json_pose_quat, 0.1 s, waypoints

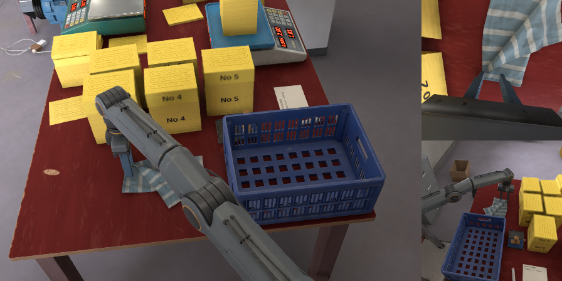R 773 471 18, -3 2 -100, -100 0 3, 45. Camera -119 242 1082, 67 -3 -74, -10 -99 -5
{"arm": {"position": [0.773, 0.471, 0.018], "rotation": [0.001, 0.707, -0.707, -0.018], "gripper": 0.045}}

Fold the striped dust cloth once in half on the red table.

{"arm": {"position": [0.776, 0.471, 0.016], "rotation": [-0.012, 0.697, -0.716, -0.024], "gripper": 0.030}}
